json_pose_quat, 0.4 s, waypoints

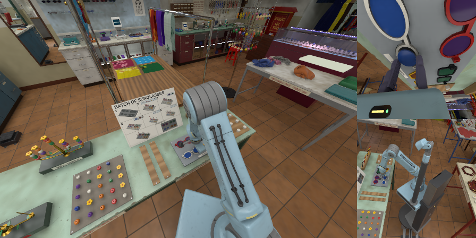R 445 202 28, 10 -10 -99, 72 70 1, 35. Base. Head 15 46. Camera 18 205 713, 67 18 -72, 26 -97 0
{"arm": {"position": [0.445, 0.202, 0.028], "rotation": [0.066, 0.390, 0.918, -0.025], "gripper": 0.035}, "base": [0.000, 0.000, 0.000], "head": [0.258, 0.802]}

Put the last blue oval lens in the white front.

{"arm": {"position": [0.445, 0.202, 0.022], "rotation": [0.066, 0.389, 0.918, -0.026], "gripper": 0.031}, "head": [0.256, 0.802]}
